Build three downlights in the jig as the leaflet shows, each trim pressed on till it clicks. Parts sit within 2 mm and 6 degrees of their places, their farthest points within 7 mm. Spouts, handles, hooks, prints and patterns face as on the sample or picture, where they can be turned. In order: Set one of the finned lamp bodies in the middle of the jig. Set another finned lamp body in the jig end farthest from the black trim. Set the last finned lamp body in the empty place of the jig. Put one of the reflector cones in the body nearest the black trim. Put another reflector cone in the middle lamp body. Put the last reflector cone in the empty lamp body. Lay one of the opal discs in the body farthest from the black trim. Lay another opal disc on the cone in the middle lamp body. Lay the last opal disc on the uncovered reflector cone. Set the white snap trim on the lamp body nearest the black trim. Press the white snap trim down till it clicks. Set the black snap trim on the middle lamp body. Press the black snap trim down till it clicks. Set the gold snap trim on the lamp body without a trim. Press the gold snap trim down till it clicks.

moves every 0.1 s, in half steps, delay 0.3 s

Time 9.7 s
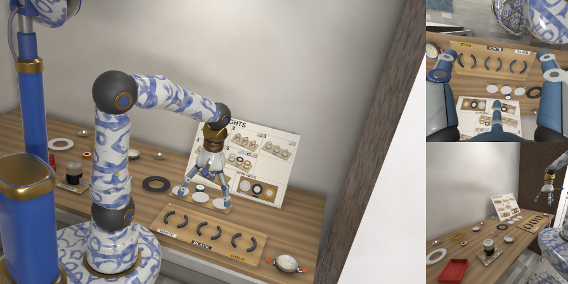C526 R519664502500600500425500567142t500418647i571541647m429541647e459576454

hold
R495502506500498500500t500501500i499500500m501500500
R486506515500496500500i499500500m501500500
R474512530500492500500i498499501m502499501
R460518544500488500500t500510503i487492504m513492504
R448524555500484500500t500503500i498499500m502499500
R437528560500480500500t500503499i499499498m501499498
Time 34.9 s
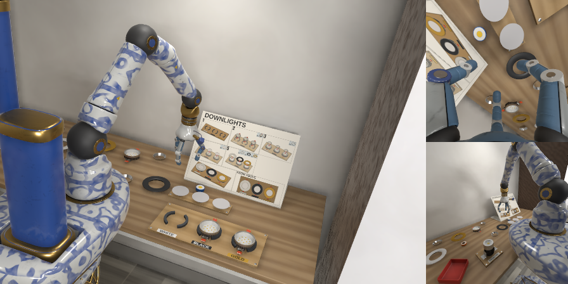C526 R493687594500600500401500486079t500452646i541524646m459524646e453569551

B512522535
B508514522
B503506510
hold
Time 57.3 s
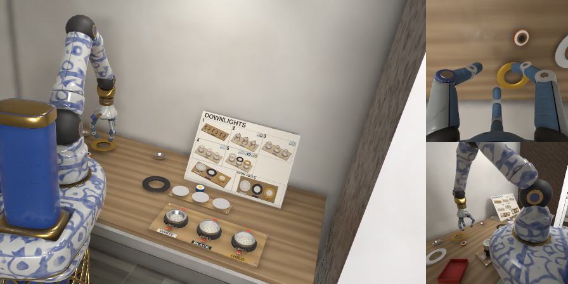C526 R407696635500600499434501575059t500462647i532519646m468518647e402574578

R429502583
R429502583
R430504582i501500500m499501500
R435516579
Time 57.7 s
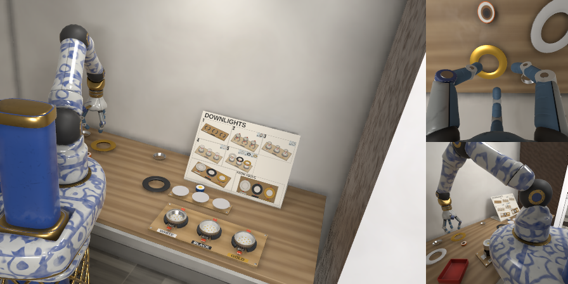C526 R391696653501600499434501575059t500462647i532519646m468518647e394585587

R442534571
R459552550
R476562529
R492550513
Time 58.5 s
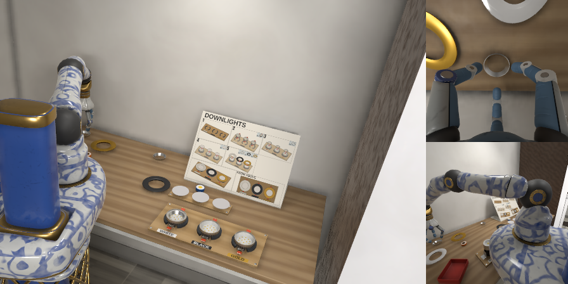C526 R372709675501600499434501575060t500462647i533519646m467519647e385619600

hold
R502500499
hold
hold
R501510497
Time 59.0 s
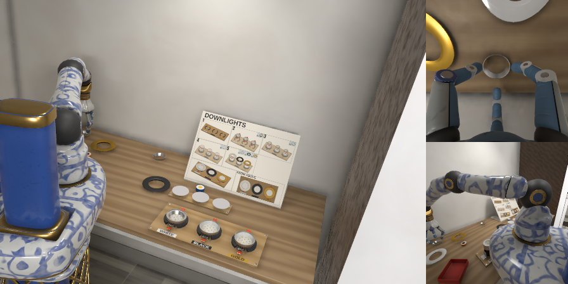C526 R372711675500600500434501575060t500462647i533519646m467519647e385620601

R498522494
R497526495
R499520498501500502500
R500512500
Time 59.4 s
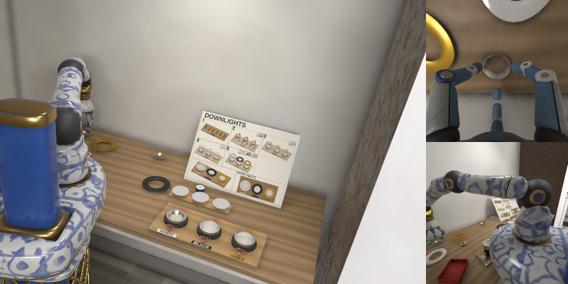C526 R372711675500600500434501575060t500462647i533519646m467519647e385620601

hold
hold
Rt500503500i498499500m502499500
Rt500508500i493496500m507496500
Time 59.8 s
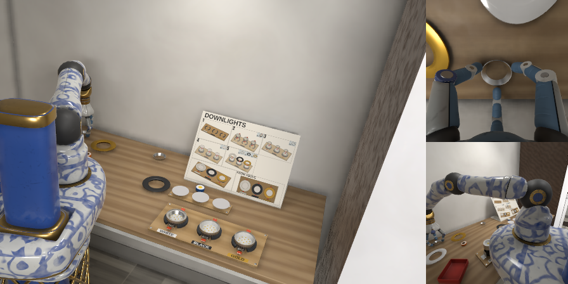C526 R371716674500600500434500575060t500462647i533519646m467519647e385621601

Rt500512500i490494500m510494500
Rt500501500i498499500m502499500
Rt500503498i495497498m505497498
Rt500508498i490495497m510495497
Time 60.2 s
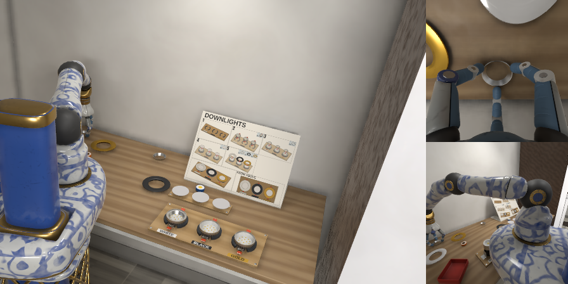C526 R371716674500600500434500575051t500467647i529517647m470517647e385622601

Rt500510498i489494497m511494497
Ri490495497m510495497
Rt500507497i490494496m510494496
Rm511494496
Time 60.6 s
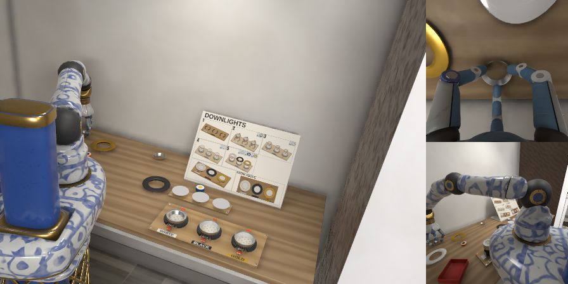C526 R371716674500600500434500575041t500472646i525514646m475514646e385621601

hold
R502500499t500507498
R502488499
R502472499
R502446496
R509426489
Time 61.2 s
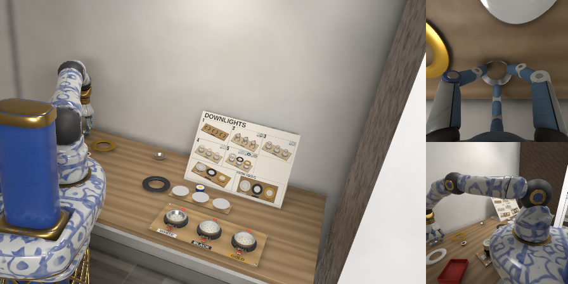C526 R371716674500600500434500575041t500472646i525514646m475514646e385621601

R527424472
R546436454
R563460437499500498500
R574480425e524416461
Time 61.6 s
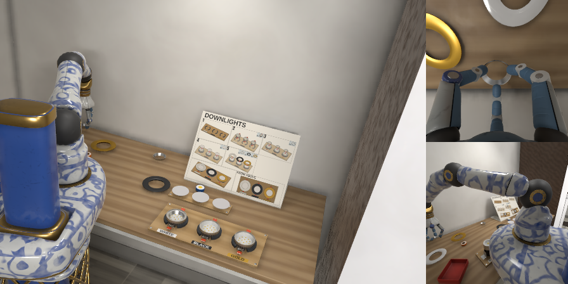C526 R373703673500600500434499575041t500472646i525514646m475514646e386612599

R580492418e529426461
R583498419e535436463
R581500420e537446465
R581500420
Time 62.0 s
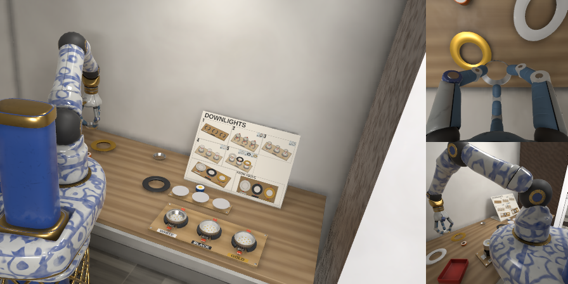C526 R387696659500600501434499575041t500472646i525514646m475514646e391592591

R580498418
R580498418
R579498421
R579500421
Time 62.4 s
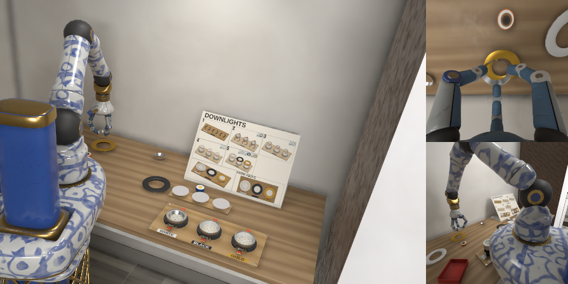C526 R404696642500600501434499575041t500472646i525514646m475514646e399580583

R581500420
R581498420
R579498421
R579500421
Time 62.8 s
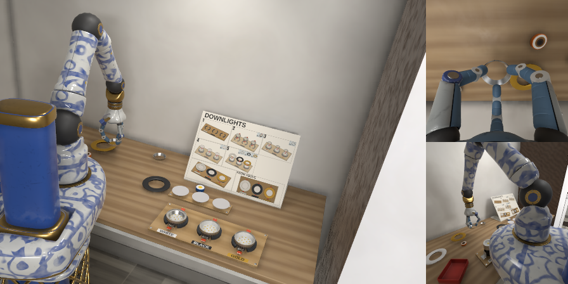C526 R421696625500600501434499575041t500472646i525514646m475514646e408572576

R579500421
R579498421
R579498421
R578500419
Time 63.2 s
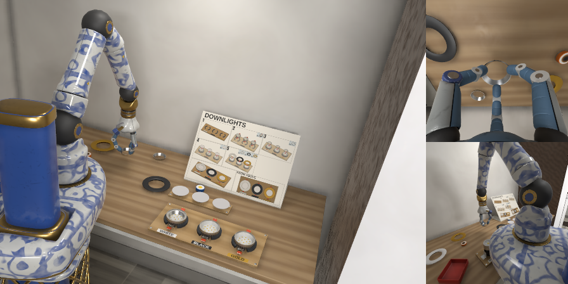C526 R437696610500600501434499575041t500472646i525514646m475514646e418567568

R578500419
R579500421
R579500421e539500468
R578500422
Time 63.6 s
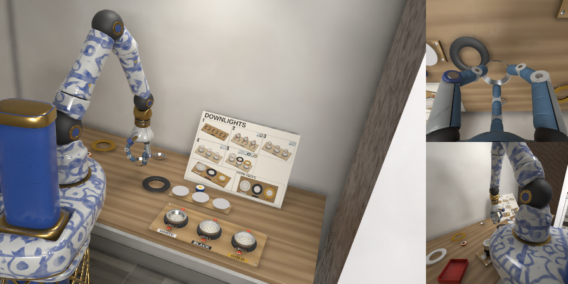C526 R454696593500600501434499575041t500472646i525514646m475514646e429564559

R578500422
R580500423
R582500422
R581500420
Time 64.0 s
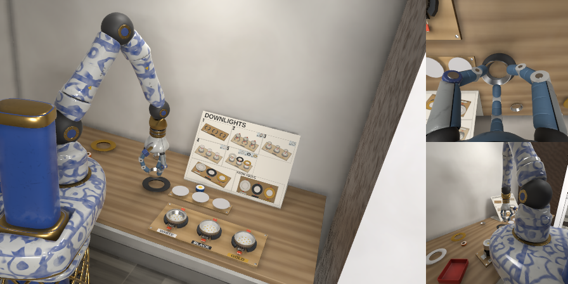C526 R471696576499600501434499575041t500472646i525514646m475514646e438564551

R578500419
R579500421
R580500423
R580500423
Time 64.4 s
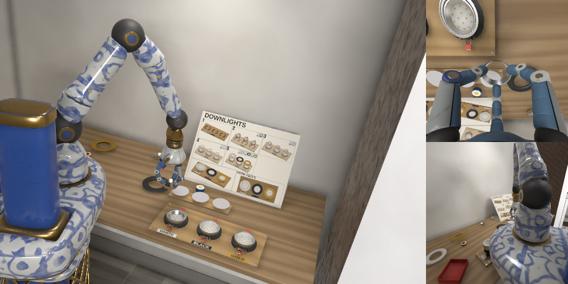C526 R490696557499600500434499575041t500472646i525514646m475514646e448566543

R579500421
R579502421
R579508424e543534468
R574516427e546540471
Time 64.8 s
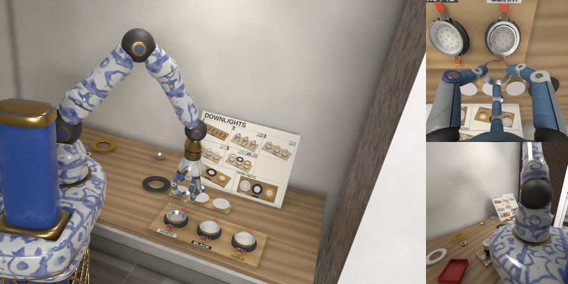C526 R508696540499600500434499575041t500472646i525514646m475514646e457570534

R560532442
R540546460
R519546482
R505532494
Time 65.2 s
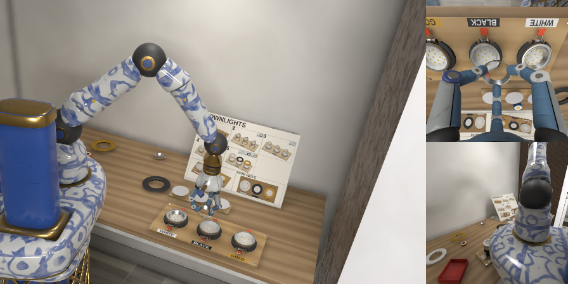C526 R522698526499600500434499575041t500472646i525514646m475514646e466577526

R500516500
hold
R498502501
hold
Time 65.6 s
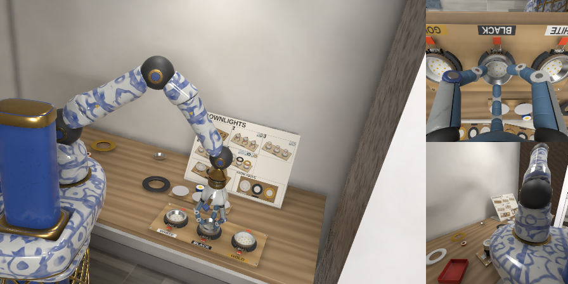C526 R528707520499600500434499575041t500472646i525514646m475514646e473585523

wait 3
R499502503
R498506504
R498510504
R498510501
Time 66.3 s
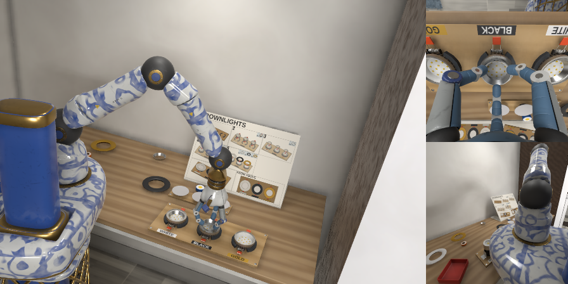C526 R528708520500600500434500575041t500472646i525514646m475514646e473585523

R500506500
hold
Rt500504499i494496498m507497498
Rt500497500i501500500m500501500
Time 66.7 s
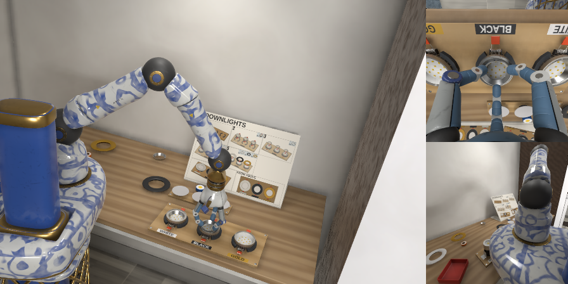C526 R528709521500600500434500575041t500472646i525514646m475514646e474586524

Rt500492500i506503500m495503500
Rt500492501i507504501m494504501
hold
Ri503502500
Rm498501500
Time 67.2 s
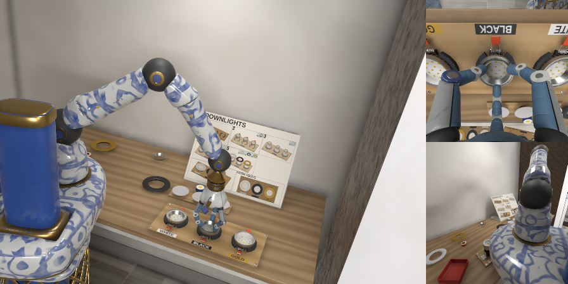C526 R528710521500600500434500575044t500470646i526514646m474515646e474586524

Ri501501500
Rm498501500
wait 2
R500486500i499500500m499501500
R498468501
R490450510
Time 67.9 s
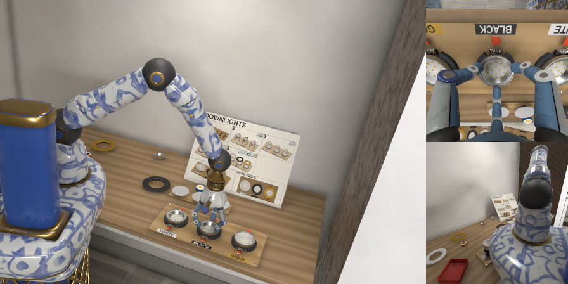C526 R528710521500600500434500575056t500464647i531518647m469518646e474586524

R476440521i501500500
R451450541i501500500m501500500
R429468559
R418486571
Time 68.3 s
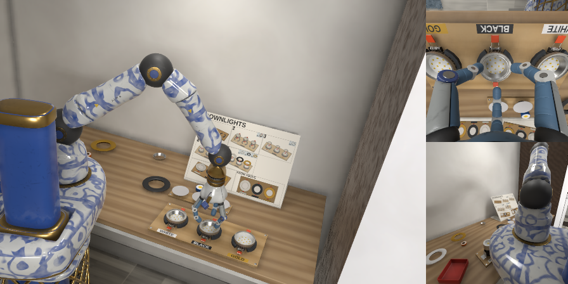C526 R527705521500600500434500575056t500464647i531518647m468518647e471582524

R417494577m500499500
R421498583
R428498589
R433500593
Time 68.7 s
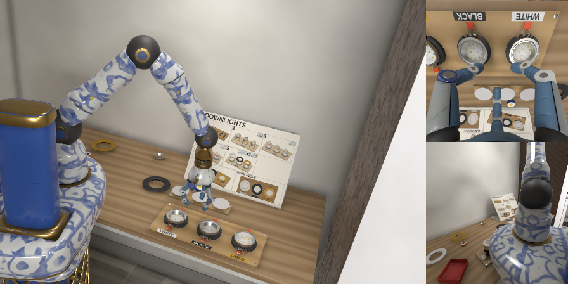C526 R513696533501600500434500575056t500464647i532518647m469518647e460572530

R437500595
R443500597m500501500
R444500599t500499500
R447500602
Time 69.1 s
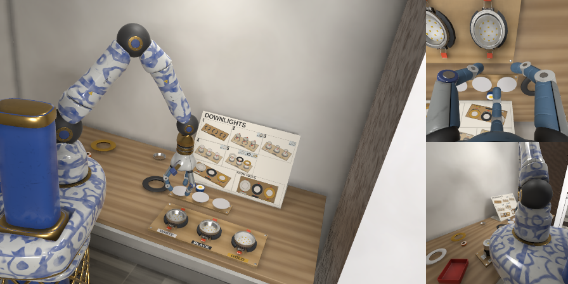C526 R497696552500600500434500575056t500464647i532518647m468518647e452567539

R449500603
R452500603e467510554
R456500606
R459500606
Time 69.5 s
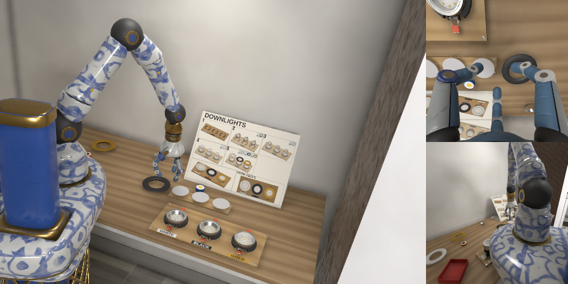C526 R485696573500600500434500575057t500464647i532518647m469518647e445567550

R462500607t500499500i501501500m499500500
R467500610
R472500611
R482500612
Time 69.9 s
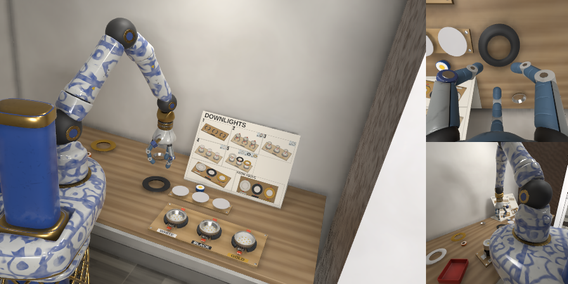C526 R475696596500600499434500575057t500463647i532518647m469519647e438570562

R488502613
R493516609
R496530600
R498550572
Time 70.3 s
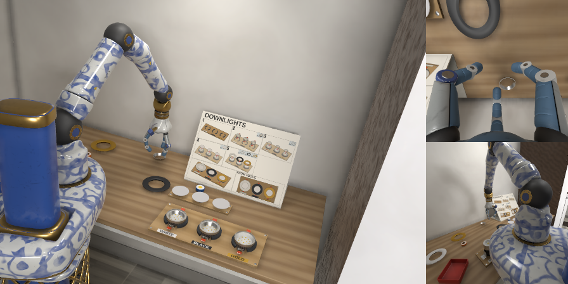C526 R469696619500600499434501575059t500463647i532519647m468518647e434576573

R500562542
R502554518
R502536503
R501518497
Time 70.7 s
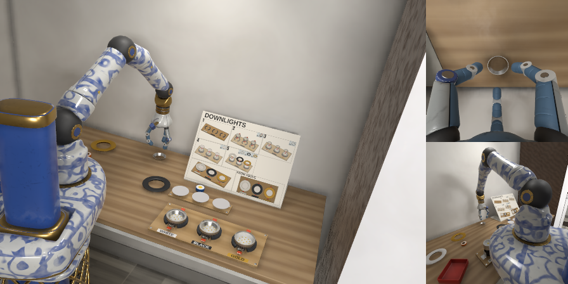C526 R467702640500600499434501575059t500463647i532519647m468519647e435590585

R502506499
hold
hold
hold
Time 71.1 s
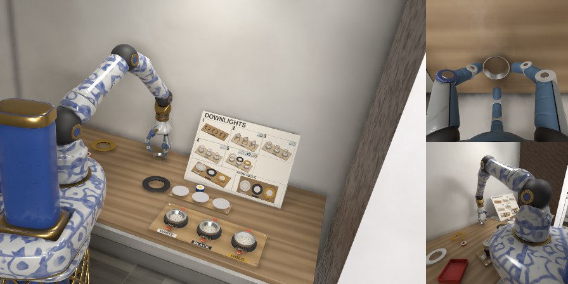C526 R467710642500600500434500575059t500463647i532519647m468519647e436596588

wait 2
R499512498
R497524499
R498526501
R500522500
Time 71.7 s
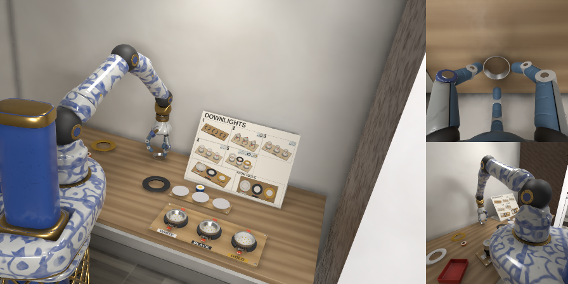C526 R468711642500600500434500575059t500463647i532519647m468519647e436596588

R500512500
R500504500
hold
Rt500504500i498499500m502499500
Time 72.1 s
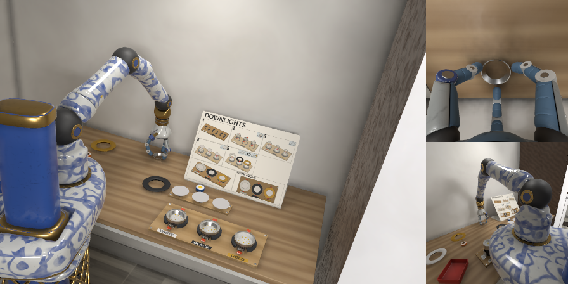C526 R467716642500600500434500575059t500463647i532519647m468519647e437599589

Rt500509500i493496500m507496500
Rt500506500i495497500m505497500
Rt500505499i494496499m506497499
Rt500505498i494496498m507496498
Rt500504498
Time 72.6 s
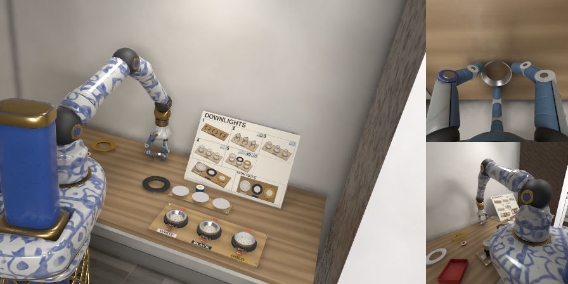C526 R467716642500600500434500575053t500466647i531518647m470517647e437600590

Rt500506498i493496498m507496498
Rt500505499i492496498m508496498
Rt500506498i491496497m509496497
R500500500t500506498i490495497m510495497
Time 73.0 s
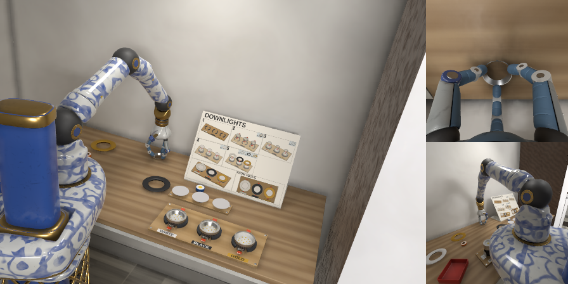C526 R467716642500600500434500575042t500472646i526514646m474514646e437599590

R500488500
R500470500
R499446496e485464486
R498428487e482448478
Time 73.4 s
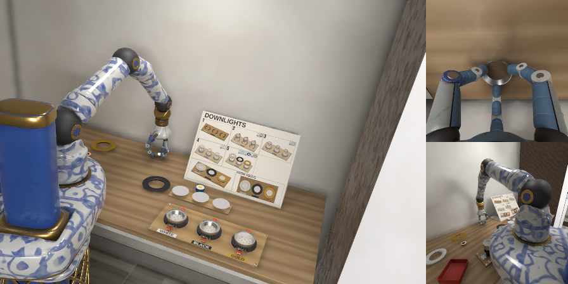C526 R467716642500600500434500575041t500473646i526514646m474514646e437599590

R494426463e484434463
R491434438e486428451
R488458411e487430446
R486480395498498501500
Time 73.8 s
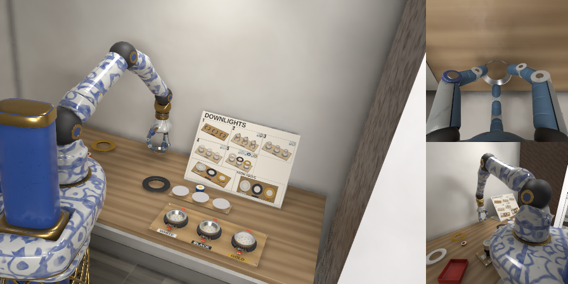C526 R467706641500600500434500575041t500473646i525515646m474513646e435592586

R494494390
R506498389
R523500392
R538500396
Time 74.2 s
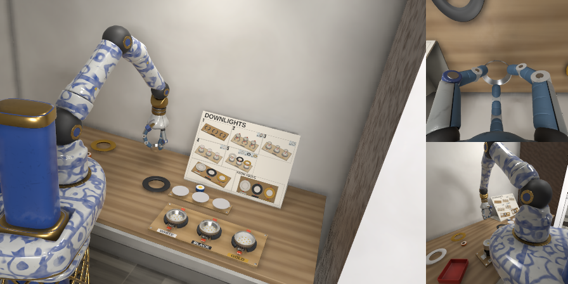C526 R465696624500600501434500575041t500473646i525515646m474513646e432577575

R553500400
R561500405
R566498409
R570500411
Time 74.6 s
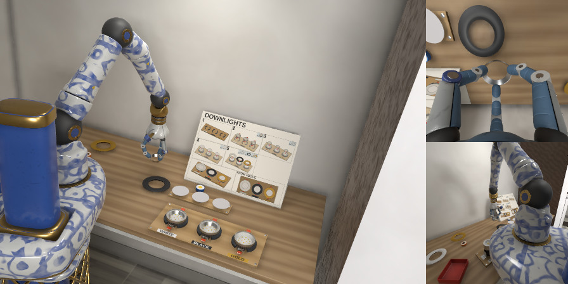C526 R469696601500600501433499575041t500473646i525515646m474513646e436570564

R573500416
R575500419
R576500421
R579500421e539514468
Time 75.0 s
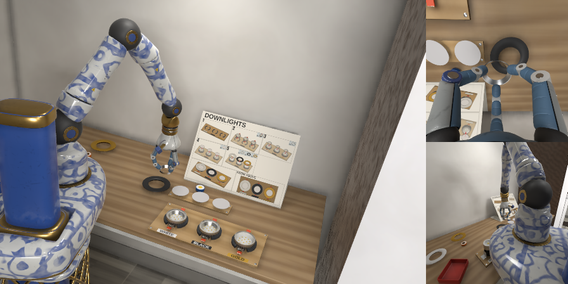C526 R481696583500600501433499575041t500473646i525515646m474513646e444568554

R580500423e540516470
R581500424
R583500423
R583502426
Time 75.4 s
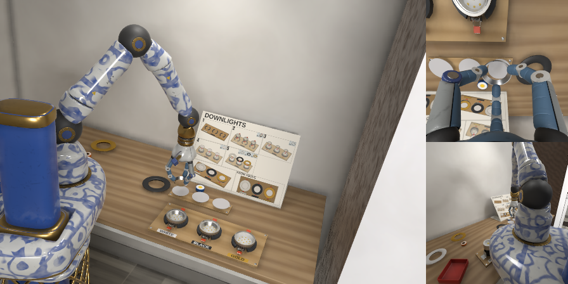C526 R500696564499600500433499575041t500473646i525515646m474513646e453570545

R583502426
R583500426
R581500424
R583500423
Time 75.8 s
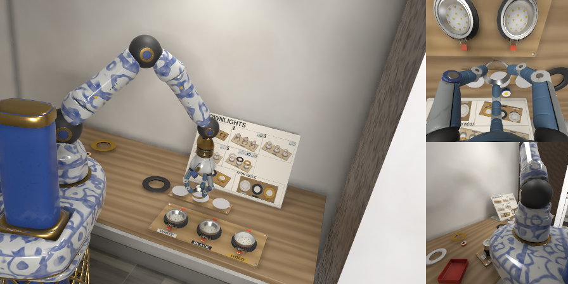C526 R518696547499600500433499575041t500473646i525515646m474513646e463575537

R584500425
R584502425
R581508427
R576516431
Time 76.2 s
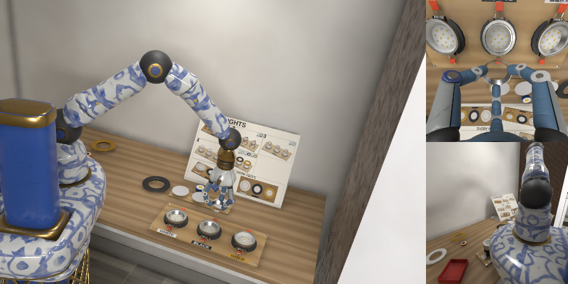C526 R536696531499600500433499575041t500473646i525515646m474513646e472584529

R562532445
R543546463501500497500
R522546482
R507534495
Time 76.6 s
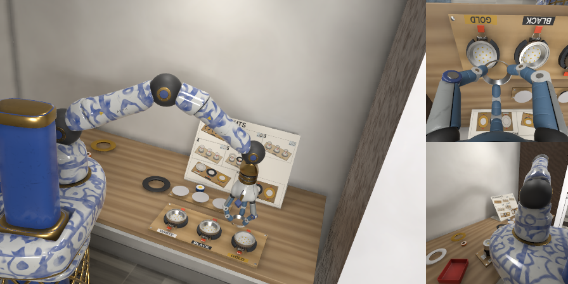C526 R553698516499600500433499575041t500473646i525515646m474513646e481598520

R501516502
hold
R498500501
hold
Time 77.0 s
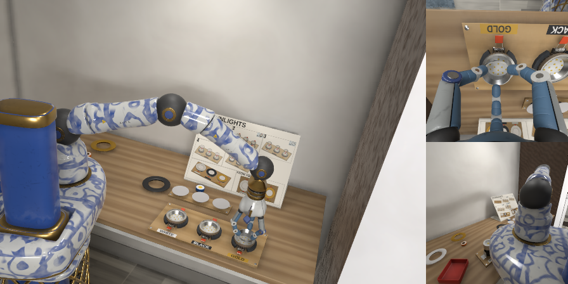C526 R559706510499600500433499574041t500473646i525515646m474513646e486609516

hold
hold
hold
R496504501
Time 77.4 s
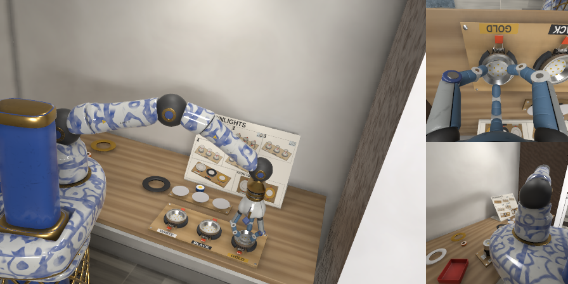C526 R559707510500600500433500574041t500473646i525515646m474513646e486609517

R494508502
R494510502
R497510499
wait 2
Rt500503499i494497498m507498498
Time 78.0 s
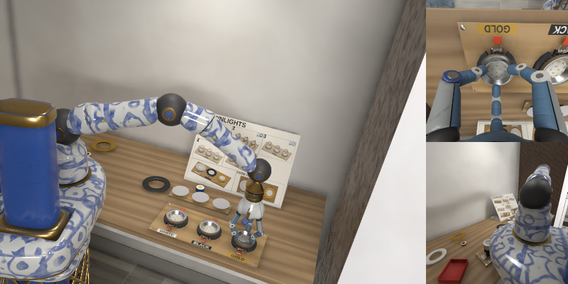C526 R558709511500600500433500574041t500473646i525515646m474513646e486609517

Rt500496500i501501499m500502499
Rt500491501i506503500m495505500
Rt500491501i507504501m494505501
hold
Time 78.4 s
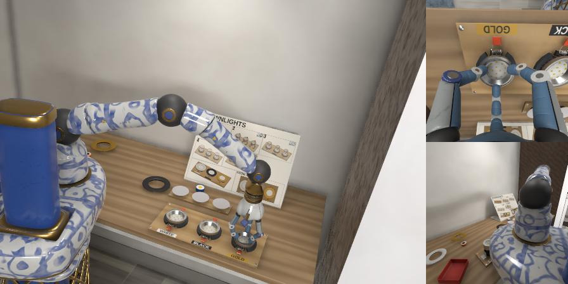C526 R558709511500600500433500574041t500473646i525515646m474513646e486609517

hold
hold
Rm499501500
hold
